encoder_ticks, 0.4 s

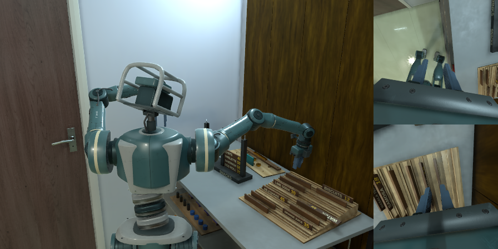R joints 110 44 118 48 58 76 -114, 342 -720 150, 14 9 -99, 51 -86 -1, 21. L joints 122 11 -94 83 -59 96 -107, 416 -11 369, 0 0 -100, 0 -100 0, 36. Torso joints 399. Base. Camera -1221 -121 918, 95 -2 -32, -2 -100 -1
3301,2548,3394,2589,2707,2909,754,21,3434,2174,981,2998,1374,3139,830,36,399,0,0,2048

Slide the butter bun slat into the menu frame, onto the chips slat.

3215,2597,3458,2524,2727,2882,762,21,3434,2173,981,2997,1375,3139,830,36,399,0,0,2048
